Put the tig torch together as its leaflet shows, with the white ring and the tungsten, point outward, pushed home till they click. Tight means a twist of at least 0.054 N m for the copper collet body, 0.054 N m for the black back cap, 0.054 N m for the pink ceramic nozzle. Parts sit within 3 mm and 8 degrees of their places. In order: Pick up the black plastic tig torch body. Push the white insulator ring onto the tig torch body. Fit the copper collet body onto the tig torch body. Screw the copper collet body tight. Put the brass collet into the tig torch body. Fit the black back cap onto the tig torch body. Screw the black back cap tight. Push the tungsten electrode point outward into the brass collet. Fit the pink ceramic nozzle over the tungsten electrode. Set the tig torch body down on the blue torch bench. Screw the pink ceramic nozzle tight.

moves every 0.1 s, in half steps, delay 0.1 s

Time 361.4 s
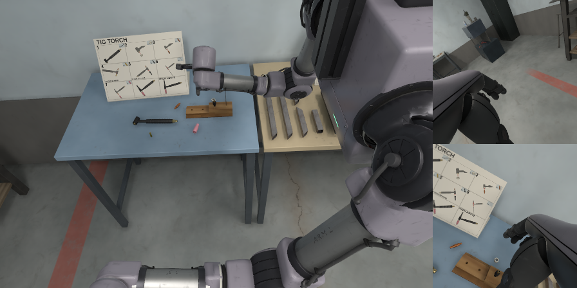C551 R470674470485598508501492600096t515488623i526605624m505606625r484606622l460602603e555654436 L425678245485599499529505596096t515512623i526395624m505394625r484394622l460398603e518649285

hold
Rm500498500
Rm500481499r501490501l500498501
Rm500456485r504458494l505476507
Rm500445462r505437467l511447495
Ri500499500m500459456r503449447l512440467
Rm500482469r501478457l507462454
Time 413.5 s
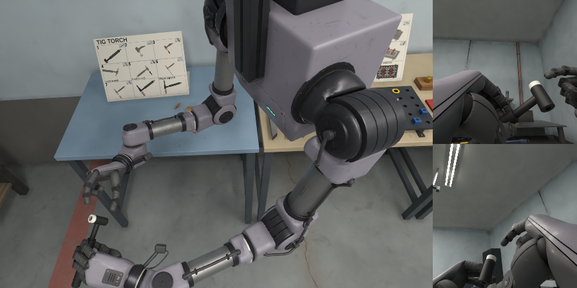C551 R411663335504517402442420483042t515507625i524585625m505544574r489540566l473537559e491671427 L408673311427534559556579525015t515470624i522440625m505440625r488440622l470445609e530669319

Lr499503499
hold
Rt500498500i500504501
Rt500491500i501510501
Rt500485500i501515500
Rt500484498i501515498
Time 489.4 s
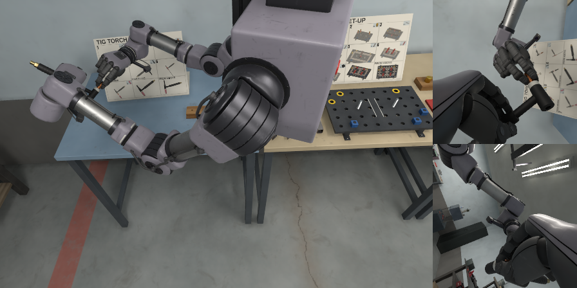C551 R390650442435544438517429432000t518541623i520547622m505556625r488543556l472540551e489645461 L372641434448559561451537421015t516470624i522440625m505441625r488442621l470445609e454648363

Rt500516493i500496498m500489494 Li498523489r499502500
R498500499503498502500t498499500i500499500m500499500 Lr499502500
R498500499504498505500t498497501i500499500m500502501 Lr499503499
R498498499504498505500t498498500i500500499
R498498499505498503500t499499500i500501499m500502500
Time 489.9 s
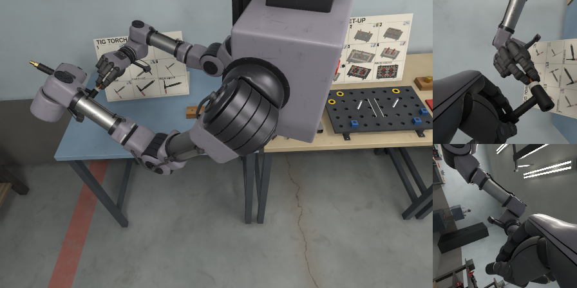C551 R390650442435544438519430431001t517537624i521550624m505557626r488543556l472540551e489645461 L372641434447559561451537421015t516470624i522440625m505441625r488442622l470445609e454648363

Rm500502500
Rt499496499i500504500m500505499
R500500500t498492500i501512502m500507500r500498504l500498504
Rt498492500i501514502m500505500r500499505l500499504
Rt499496501i501514502m500502500r500499505l500499505
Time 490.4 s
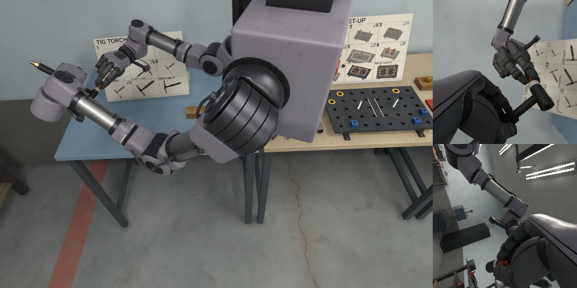C551 R390650441435544438520432430015t516531624i521558624m505564625r488542558l473539553e488644461 L372641434448560561451537421015t516470624i522440625m505441625r488441622l470445609e454648363

R500500500502498504500i500505501r500499506l500499505
R500500500509496511500i500499501m500499500r500499505
R499498502514494514500t500501500r500499504l500499503
R500498500514492514500i500498500
R500498500514492514500
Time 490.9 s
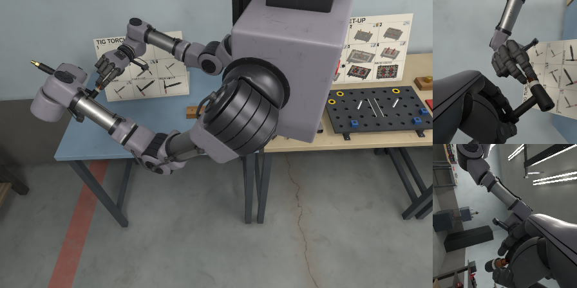C551 R390650442433543439528439426020t515529624i522564626m505564625r489540565l473538559e487643461 L372641434448560561451537421015t516470624i522440625m505441625r488441622l470445609e454648363

R500500500516492515500
R499498502515492517500
R499498502517492518500
R500500500518492517500
R500500500514494514500
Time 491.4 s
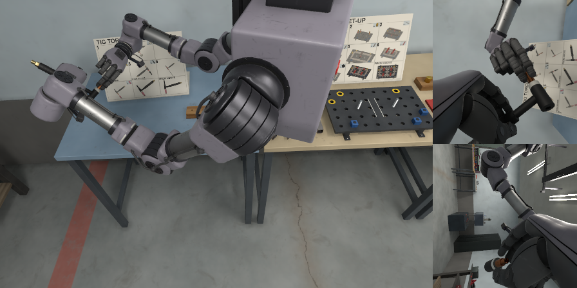C551 R390650442431542441542457420019t515529624i522564625m505564625r489540566l473538559e485640461 L372641434448560561451537421015t516470624i522440625m505441625r488441622l470445609e454648363

R500498500509496511500
hold
hold
R499500497t500501500i500498500m500499500
R499502497499502502500t500505500i500495500m500495500
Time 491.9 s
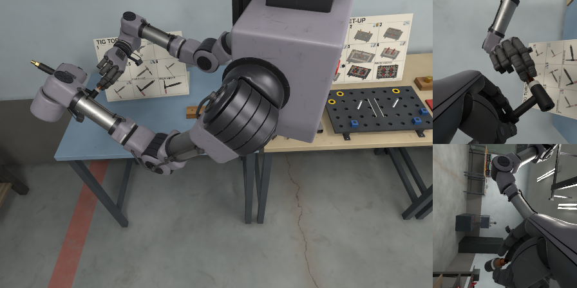C551 R390650442430541441547464419019t515529624i522564625m505564625r489540566l473538559e484640460 L372641434448560561451537421015t516470624i522440625m505441625r488441622l470445609e454648363

R501502498i499495500
Rt500505500i499494500m500495500
R500500500t500504500i499494500m500495500
Rt500504500i499494500m500495500
R500500500498500499500t500499500i500499499m500495500
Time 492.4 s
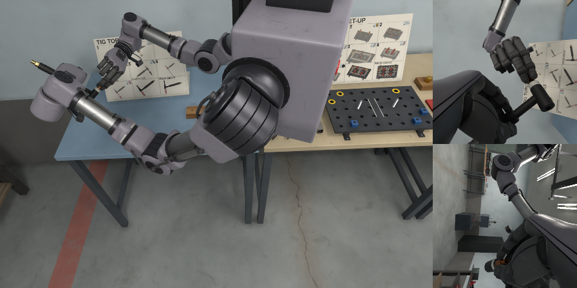C551 R390650441429540442546464419007t515535625i521557626m505556626r489540566l473538559e485640460 L372641434448560561451537421015t516470624i522440625m505441625r488441622l470445609e454648363

R500500500492504490500t500502500i500498499
R497498501484508480500t501515495i499491497m500495497r500500499l500500499 Li498522490r499504499
R497498501481510478500t503525490i499486495m500492494r500500497l500500497
R497498501483510479500t503526489i499485494m500491494
R499498502487506487500t504524490i499484494m500492496r500500497
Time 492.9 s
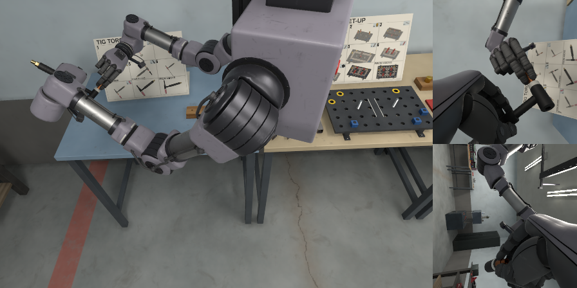C551 R390650441432543441536449422002t514537624i521556626m505552624r489540564l473538557e486641460 L372641434448560561451537421015t515470624i522440625m505441625r488441622l470445609e454648363

Rr500500497l500500498 Lr499504498
R499500502500502500500t506525490i499483493m500491496l500500498 Lm500510496r499504498
R498500499r500500497l500500498
Rt506528487i498481492m500490495r500501497l500501498 Lr499503499
R500500500498502499500t507532484i498478490m500490494l500501498
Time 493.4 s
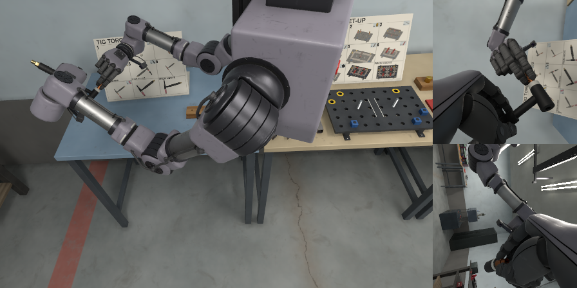C551 R390650441432543441532445423001t513538624i521556626m505550624r489540559l473538554e486642460 L372641434448560561451537421015t515470624i522440625m505440625r488441622l470445609e454648363

R499500502492504490500r500501498l500501498
R499500502486508481500r500501498l500501498
R497498501482510476500t508532484m500492495
R499498502483510479500t508529486i498478490m500498499r500501499l500501499 Lm500511495r499504499
R499498502489508488500t508522490i498481492m500502501r500501499l500501499 Lr499504499
